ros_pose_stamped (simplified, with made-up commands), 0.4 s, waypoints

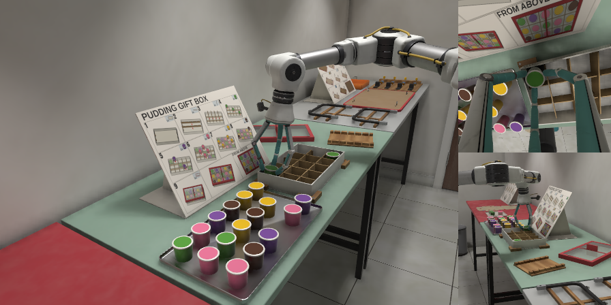R 597 -151 57, 12 10 -99, -74 -65 -15, 40, tips 0 -25 199, 24 14 199, -23 13 199. Base. Camera 204 710 482, 50 -79 -37, -85 -52 -4
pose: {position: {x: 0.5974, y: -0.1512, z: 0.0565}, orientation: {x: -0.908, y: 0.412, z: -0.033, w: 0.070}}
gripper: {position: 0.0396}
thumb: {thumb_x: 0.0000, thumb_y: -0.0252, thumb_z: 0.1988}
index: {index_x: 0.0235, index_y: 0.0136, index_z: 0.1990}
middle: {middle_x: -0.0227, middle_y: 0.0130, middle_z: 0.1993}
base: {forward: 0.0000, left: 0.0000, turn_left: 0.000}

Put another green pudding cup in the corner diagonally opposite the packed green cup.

pose: {position: {x: 0.5975, y: -0.1504, z: 0.0521}, orientation: {x: -0.907, y: 0.412, z: -0.032, w: 0.074}}
gripper: {position: 0.0431}
thumb: {thumb_x: 0.0000, thumb_y: -0.0264, thumb_z: 0.1989}
index: {index_x: 0.0247, index_y: 0.0142, index_z: 0.1991}
middle: {middle_x: -0.0239, middle_y: 0.0137, middle_z: 0.1994}
base: {forward: 0.0000, left: -0.0002, turn_left: 0.000}
